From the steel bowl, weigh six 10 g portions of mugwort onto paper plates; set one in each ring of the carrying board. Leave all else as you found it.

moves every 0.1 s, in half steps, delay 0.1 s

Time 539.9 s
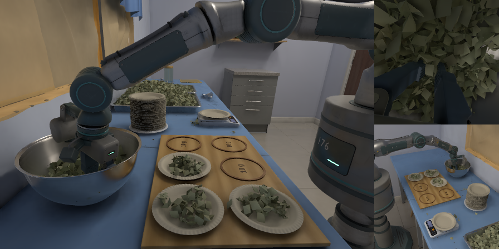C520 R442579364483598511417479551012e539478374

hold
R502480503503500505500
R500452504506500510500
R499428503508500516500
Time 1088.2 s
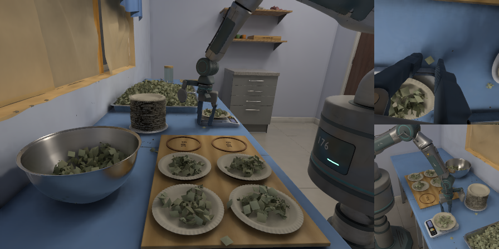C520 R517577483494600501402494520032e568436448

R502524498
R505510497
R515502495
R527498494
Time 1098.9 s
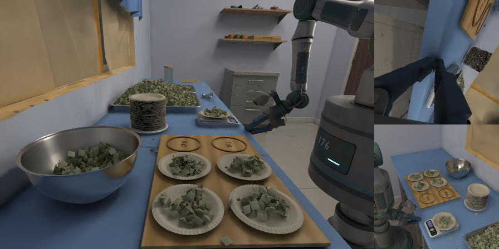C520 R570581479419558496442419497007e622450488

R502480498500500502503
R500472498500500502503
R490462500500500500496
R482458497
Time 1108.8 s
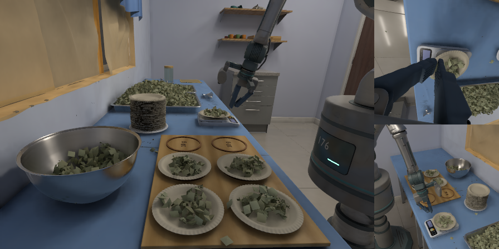C520 R553557492478595522404475510002e595410446

R477496519520516506500
R475498518521516510500
R475498517519516512500
R475498516519516515500
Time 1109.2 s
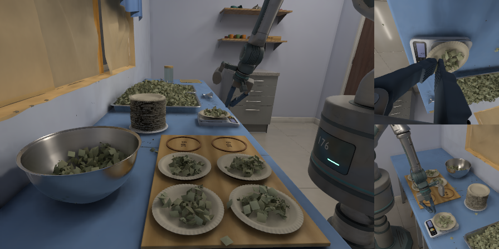C520 R548557496478590537406470517002e590412445

R476498517517516518500
R476500516514514520500
R474502516512514523500
R474504515510514526500
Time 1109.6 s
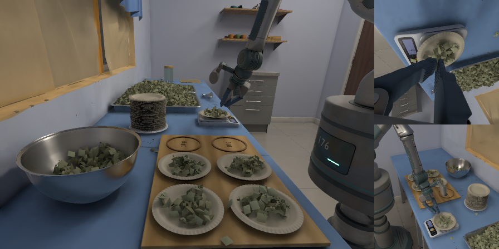C520 R543557499473583549412457523002e586415445

R476504515508514528500
R478506513506512529500
R480508510504512531500
R481510508500512532500
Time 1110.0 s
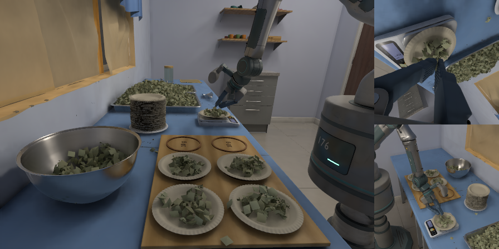C520 R537558503463574556424441528003e582420447

R486512505498512534500
R489514506495512535500
R494516500492512536500
R494512500490510536500
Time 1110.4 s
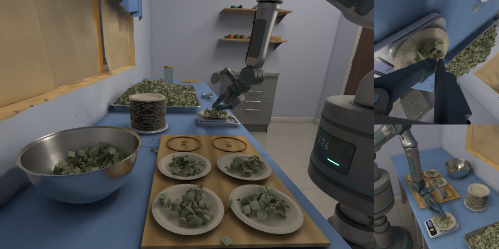C520 R534561504452565559442426535003e580427452

R500510497483508520500
R504510496477504495500
R506504494474502478500
R507504493471500472512
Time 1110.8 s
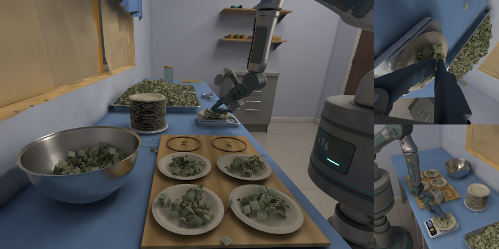C520 R533564504447565555455424547003e581429456

R503498497471500472500
R499490501470500471527
R490484507471500472500
R485484513471500473512
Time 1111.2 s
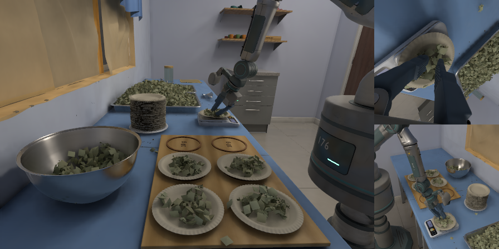C520 R534565504462583540442445560028e584423452

R485492516471500472500
R486498514471500472500
R493500507478500479500
hold
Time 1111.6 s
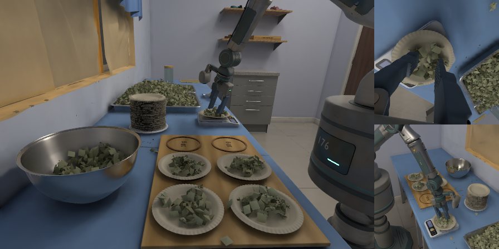C520 R530564507479595522434470568040e583425453

hold
hold
R503498500500500500500
hold
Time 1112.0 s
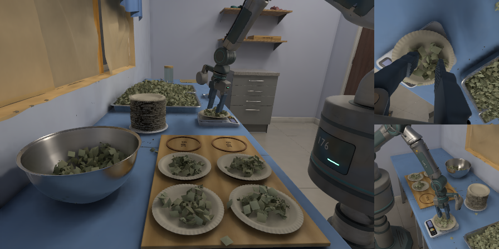C520 R530564507483597518433476570040e582426454

hold
R501472496500500500488
R501452487500498500484
R505452457500494500500
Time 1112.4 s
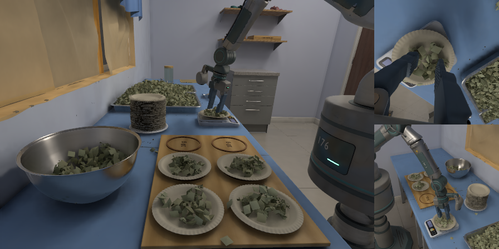C520 R530563507484597517432476570040e582426454

R508476425500492500500
R511492404500490500500
R514498397499488499500
R519502396499486499500
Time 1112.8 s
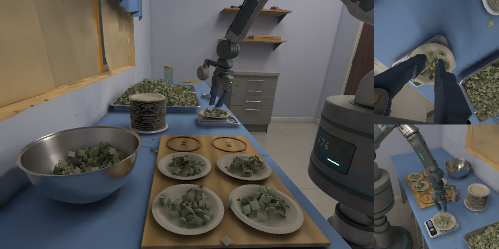C520 R531557495483597517429476566024e584418446

R523502398499486499500
R527502400499488498500
R528502405499488498500
R519500437
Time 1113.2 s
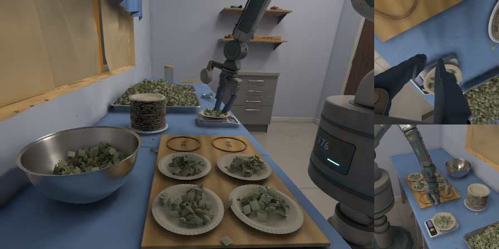C520 R535558475482597515423477560024e584412437

R509498473497496500500
hold
hold
hold
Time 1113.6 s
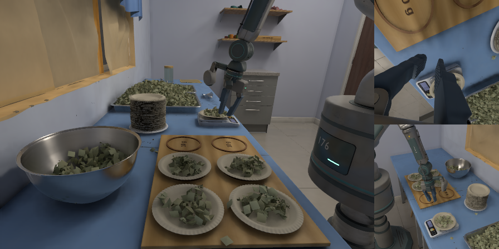C520 R538558467482597513421478557024e584410434

R507498517509490506500
R514496537519482513500
R520496549521476517500
R520494546521476518497
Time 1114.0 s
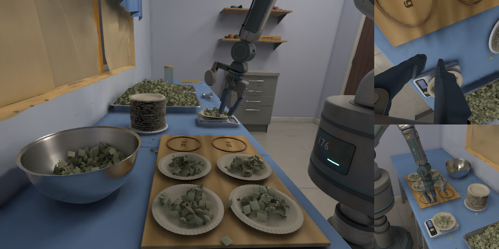C520 R539558471478596518419472551024e585410436

R519496544516478519500
R519496544516480521500
R519496544513482522500
R521494541511482524500
